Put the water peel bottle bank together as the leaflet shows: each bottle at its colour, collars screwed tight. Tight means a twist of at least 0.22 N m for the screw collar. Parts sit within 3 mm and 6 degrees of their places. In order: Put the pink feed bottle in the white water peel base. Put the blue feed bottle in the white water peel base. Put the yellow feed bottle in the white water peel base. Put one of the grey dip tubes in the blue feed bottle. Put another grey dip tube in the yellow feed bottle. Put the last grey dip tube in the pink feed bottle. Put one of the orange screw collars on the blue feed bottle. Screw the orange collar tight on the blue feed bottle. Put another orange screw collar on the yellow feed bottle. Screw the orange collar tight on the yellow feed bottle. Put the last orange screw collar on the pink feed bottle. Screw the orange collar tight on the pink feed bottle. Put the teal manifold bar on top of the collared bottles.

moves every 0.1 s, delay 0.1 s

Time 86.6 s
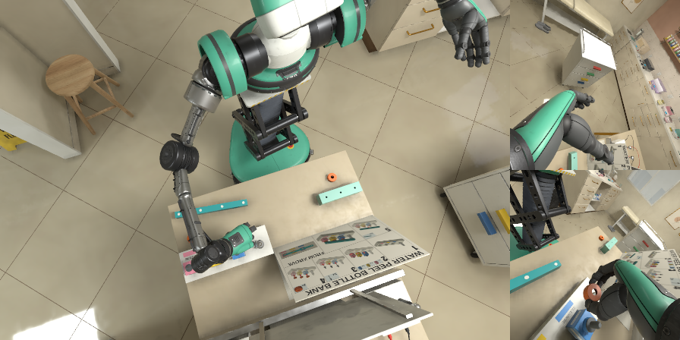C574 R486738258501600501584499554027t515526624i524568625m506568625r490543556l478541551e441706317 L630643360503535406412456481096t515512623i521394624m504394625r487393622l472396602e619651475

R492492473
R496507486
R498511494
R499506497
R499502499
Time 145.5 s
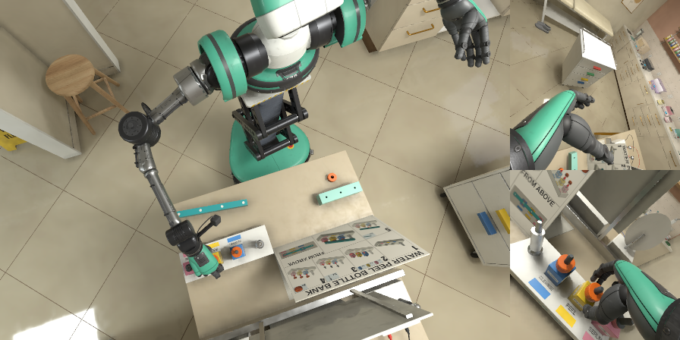C574 R462748240499600500558501419046t515516624i524577625m506577625r490540564l479539558e414692335 L630643360503534406412456481096t515512623i521394624m504394625r487393622l472396602e619652475

R499499498500451500500r500500502
R500499498500449500500e541518468
R501500499500449500500
R501499499500454500500
R502499501500470501500
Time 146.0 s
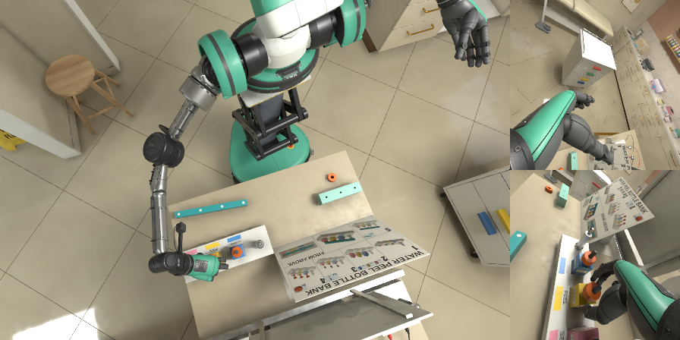C574 R462748239501600500600499491046t515516624i524577625m506577625r490540566l478539559e430701322 L630643360503535406412456481096t515512623i521394624m504394625r487393622l472396602e619652475

R501498501500486501500t500503500i500497500m501497500
R498499501500498501500t500509500i500491500m501491500
R499500501500502501500t500511500i500488500m500488500
R499500500500503501500t500510500i499490500m500495500
Rt500498500i499500500
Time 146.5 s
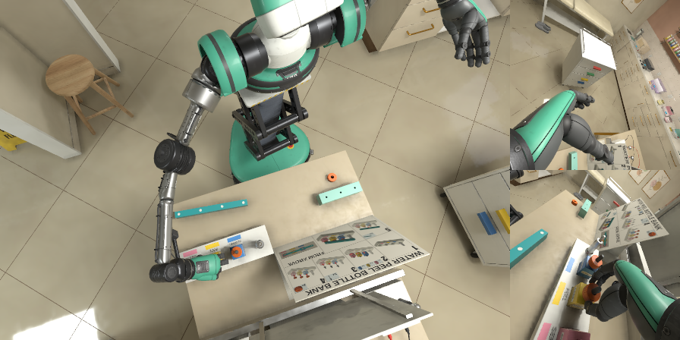C574 R463748240500600499600500508031t515523624i524568626m506568626r490540566l478539559e439699316 L630643360503535406412456481096t515512623i521394624m504394625r487393622l472396602e619652475

Rt501512497i499495498m500495497r500501499l500501499
Rt503524493i498489497m499488496r500500497l501500497
R499501500500504500500t503532489i498484495m499485494l501501497
R499501500500522500500r500500497
R499502500500540500500t503531489i498483495m500485494r500500497l501500498
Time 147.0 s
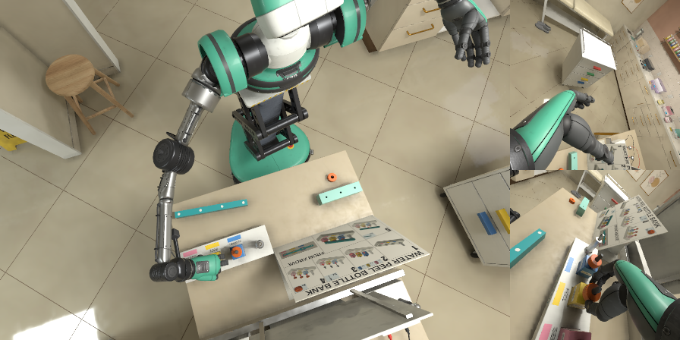C574 R463748239500600500600500503027t515525624i524568625m506567625r490540563l479540557e438700317 L630643360503535406412456481096t515512623i521394624m504394625r487393622l472396602e619652475

R499502501500549500500r500500497l500500498e448495539
R499502502500551499500r500500497l500500498
R500502502500549498500
R500502501500546499500r500501497l500501498
R500503501500544499500
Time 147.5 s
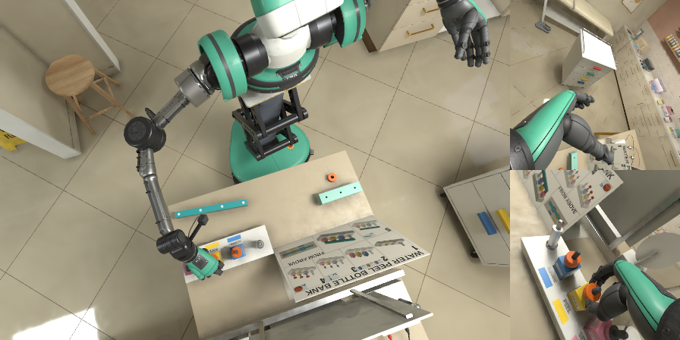C574 R462748239500600500569500427027t514525624i524567625m507567625r491540559l479540554e417696333 L630643360503535406412456481096t515512623i521394624m504394625r487393622l472396602e619652475

R501503501500543500500t505530490i498484496m499485495l500501498
R501503502500544500500t505529490m499486495r499501499
R500503501501548500500
R500503500501551500500t505527491i498485495r499501499l500501499
R500503500500553500500t505526491i497486495m499487495r500501499
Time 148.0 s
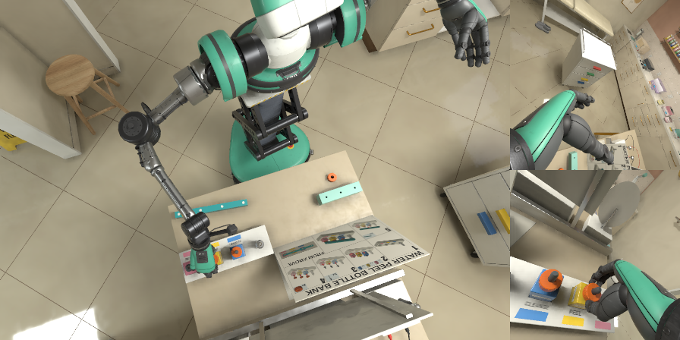C574 R462748240500600500496500400027t514525624i524567626m507567625r490541557l478541552e414692335 L630643360503535406412456481096t515512623i521394624m504394625r487393622l472396602e619652475

R501502500500553501500t504526492i497486496r500502499
R500502500501553501500e538529475
R501502500501547501500t502518496i499491498m500492498
R501501500500531501500t500504499i500498499m500498499r500499500
R501501500500508501500t500499500i500501500m500501500
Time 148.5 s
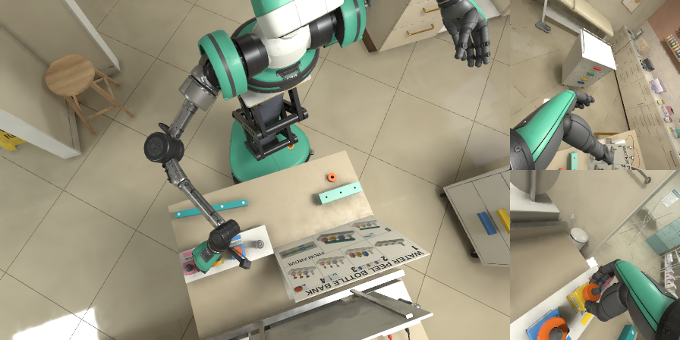C574 R462748240501600499422500438028t515524624i524568625m506567625r490543556l478542551e429705325 L630643360503535406412456481096t515512623i521394624m504394625r487393622l472396602e619652475

R500501500501480501500i500502500m500501500
R499501501501459500500t501499500i500502500m500502500
R499500501500449500500t500498500i500502500m500503500
R500500501500446500500t500494500i500506500m500507500r500499502l500499501
R501499501500446499500t500494500i500507500m500507500r500499504l501497503
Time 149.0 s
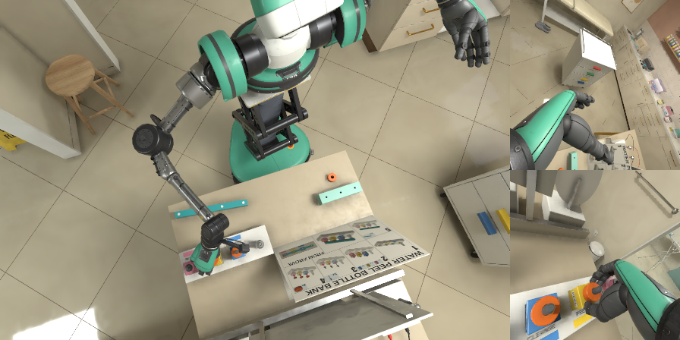C574 R462749240499600500462500407035t515521624i524571625m506571625r490542556l478542551e421701330 L630643360503535406412456481096t515512623i521394624m504394625r487393622l472396602e619652475

R501499500500448499500i500505500l500499504
R500498499499452499500t500499500r500499506l500499503
R499499499499454499500l500501504
R499499499499456499500r500500504l501499504
R499499498499456499500r500500502l501499504
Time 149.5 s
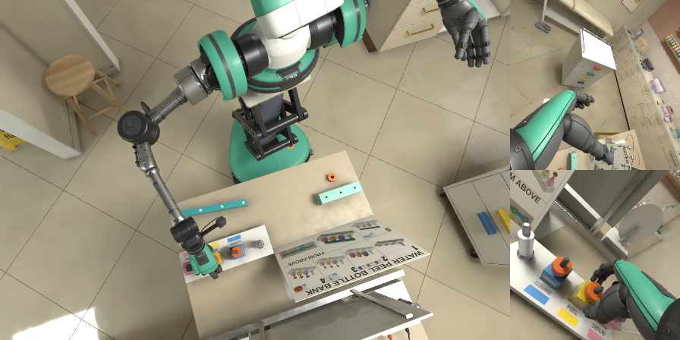C574 R462749240499600501547501412046t515516624i524577625m506577625r490540563l478540556e413692335 L630643360503534406412456481096t515512623i521394624m504394625r487393622l472396602e619652475

R500498498500454499500r500500502e519520485
R500499499500451499500
R500499499500449500500
R500501499500448500500
R501499499500455500500
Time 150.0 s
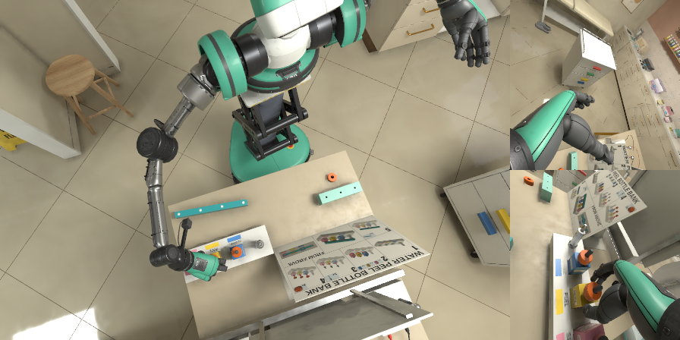C574 R462748240500600500597500476046t515516624i524577625m506577625r490540566l479539560e425701326 L630643360503535406412456481096t515512623i521394624m504394625r487393622l472396602e619652475

R502498500500472500500
R501498501500489501500t500504500i500495500m500496500
R499500502500499502500t500510500i500490500m500491500
R498501501500510501500t500512500i500488500m500489500
R498502500500528501500t500502500i500499500m500499500
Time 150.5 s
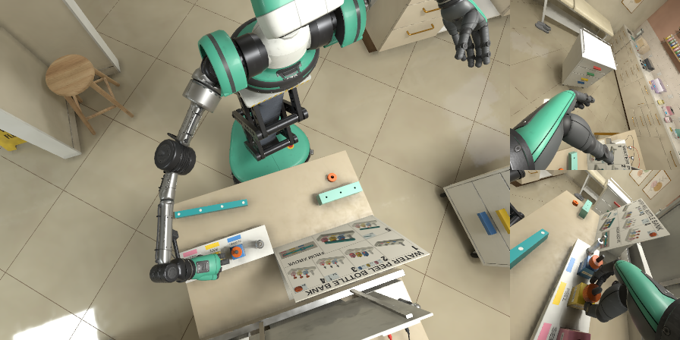C574 R463748240500600500600500508033t515523624i524570626m506571625r490540566l479539560e440700316 L630643360503535406412456481096t515512623i521394624m504394625r487393622l472396602e619652475

R499502500500543500500t501510497i499496498m500497498r500500499l500500499e450502536
R499502501500550499500t503523493i498490497m500491496r500500497l500500497
R500500502500551499500t504529490i498485496m499486495l501500497
R501500502500548499500r500500497
R502500501500546499500t504528490i498482495m500484495r500500497l501501497
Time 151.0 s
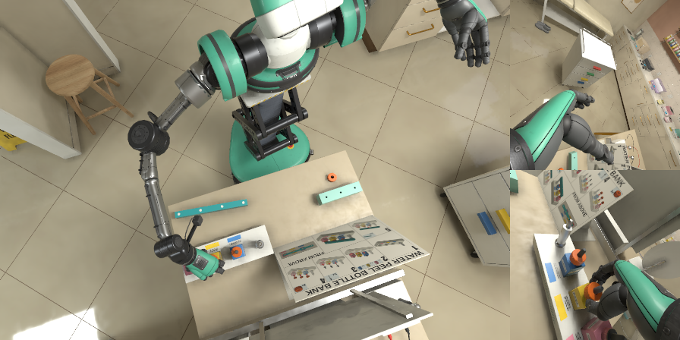C574 R462749240499600500578501437027t514527624i524569625m506569624r490540563l479539557e419698331 L630643360503534406412456481096t515512623i521394624m504394625r487393622l472396602e619652475

R501500500500544499500m500485495
R501500500499543499500t504529490r500500497l500500498
R501500501500545500500t505530489i497484495r500500497l500500498
R501500500500549500500
R500500499500552501500
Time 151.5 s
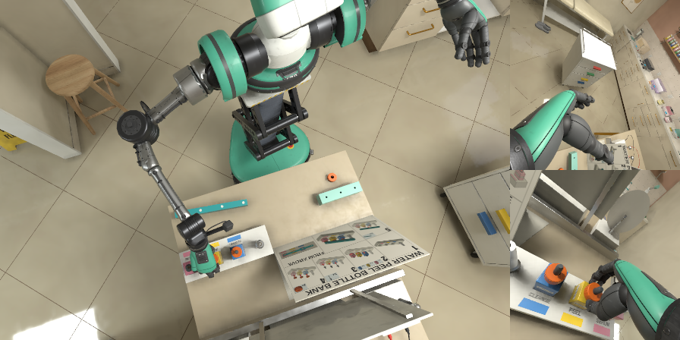C574 R462749240500600501511501401027t514526624i524568625m506568625r490540559l479540553e413691335 L630643360503535406412456481096t515512623i521394624m504394625r487393622l472396602e619652475

R500500499500553501500t505529489m500486495r499501498l500501499
R500500499500553501500
R500500499500553501500e539527475
R500499500500544501500t502516496i499491498m500492498
R500499500500527501500t500502500i500499500m500499500r500500501
